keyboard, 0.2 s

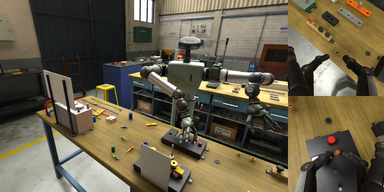R 327 589 790, 27 79 -55, -78 -15 -61, 23, tips 0 -22 145, 23 98 133, 0 19 146, -23 98 133. L 661 465 721, -1 82 -57, -100 0 1, 35, tips 0 27 145, 23 -102 129, 0 -26 146, -23 -102 129. Base. Camera 655, 1 35 94, 100 -2 0

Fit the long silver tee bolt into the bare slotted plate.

R> a1 r13 index 0 1 -1 ring 0 1 -1
